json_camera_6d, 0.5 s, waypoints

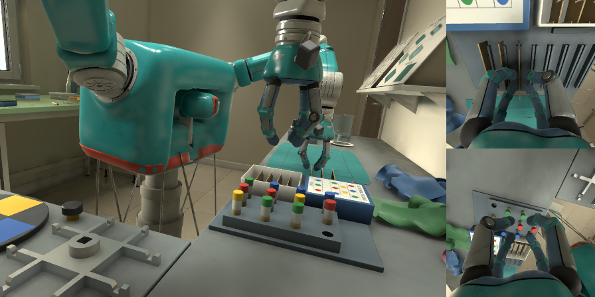R 91 -19 412, -8 97 22, -65 -22 73, 31, tips 0 -22 123, 22 0 123, 0 22 123, -22 0 123. L 243 44 755, -10 97 22, -90 1 -44, 21, tips 0 17 123, 17 0 123, 0 -17 123, -17 0 123. Base. Camera 250, 8 -97 -22
{"right": {"position": [0.091, -0.019, 0.412], "rotation": [-0.757, 0.083, -0.648, -0.648, -0.219, 0.729], "gripper": 0.031, "thumb": [0.000, -0.022, 0.123], "index": [0.022, 0.000, 0.123], "middle": [0.000, 0.022, 0.123], "ring": [-0.022, 0.000, 0.123]}, "left": {"position": [0.243, 0.044, 0.755], "rotation": [0.433, 0.243, -0.868, -0.896, 0.012, -0.444], "gripper": 0.021, "thumb": [0.000, 0.017, 0.123], "index": [0.017, 0.000, 0.123], "middle": [0.000, -0.017, 0.123], "ring": [-0.017, 0.000, 0.123]}, "base": [0.000, 0.000, 0.000]}

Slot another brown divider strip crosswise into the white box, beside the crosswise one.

{"right": {"position": [0.091, -0.019, 0.412], "rotation": [-0.757, 0.083, -0.648, -0.648, -0.219, 0.729], "gripper": 0.031, "thumb": [0.000, -0.022, 0.123], "index": [0.022, 0.000, 0.123], "middle": [0.000, 0.022, 0.123], "ring": [-0.022, 0.000, 0.123]}, "left": {"position": [0.244, 0.059, 0.760], "rotation": [0.440, 0.242, -0.865, -0.895, 0.034, -0.446], "gripper": 0.000, "thumb": [0.000, 0.006, 0.123], "index": [0.009, 0.000, 0.123], "middle": [0.000, -0.007, 0.123], "ring": [-0.007, 0.000, 0.123]}, "base": [0.000, 0.000, 0.000]}
